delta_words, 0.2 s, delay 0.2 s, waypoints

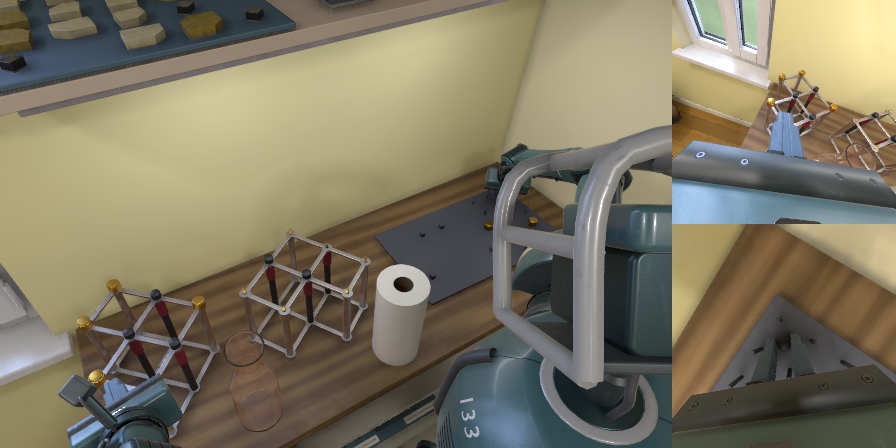R 463 879 1039, 12 90 42, 97 -1 -26, 20. L -300 589 304, -54 49 68, 78 -1 63, 0. Base. Camera 906, -1 69 73, 100 1 0

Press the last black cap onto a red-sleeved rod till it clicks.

R up 14 tipleft 1 close 20 B500501500
